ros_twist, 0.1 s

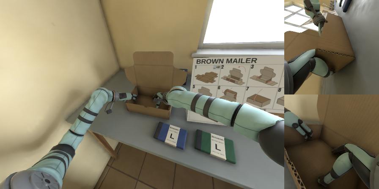R 588 223 15, -17 44 -88, 88 47 6, 81, tips 14 -7 102, 18 88 105, 3 91 105. L 561 363 22, 53 5 -85, -51 82 -27, 5, tips 6 -36 102, 17 -50 104, 4 -58 104. Base. Head 29 28. Camera 205 43 461, 63 43 -65, 46 -88 -12

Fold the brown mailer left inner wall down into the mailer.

right_twist: {linear: {x: 0.002, y: 0.001, z: -0.006}, angular: {x: 0.00, y: 0.00, z: 0.00}}
right_gripper: {position: 0.069}
right_thumb: {thumb_x: 0.000, thumb_y: 0.000, thumb_z: 0.000}
right_index: {index_x: 0.000, index_y: 0.000, index_z: 0.000}
right_middle: {middle_x: 0.000, middle_y: 0.000, middle_z: 0.000}
left_twist: {linear: {x: 0.003, y: -0.003, z: 0.020}, angular: {x: -0.03, y: -0.01, z: -0.02}}
left_gripper: {position: 0.000}
left_thumb: {thumb_x: 0.005, thumb_y: -0.049, thumb_z: -0.029}
left_index: {index_x: 0.001, index_y: 0.033, index_z: -0.015}
left_middle: {middle_x: 0.000, middle_y: 0.016, middle_z: -0.006}
cmd_vel: {linear: {x: 0.000, y: 0.000}, angular: {z: 0.00}}
head: {pan: 0.00, tilt: 0.00}
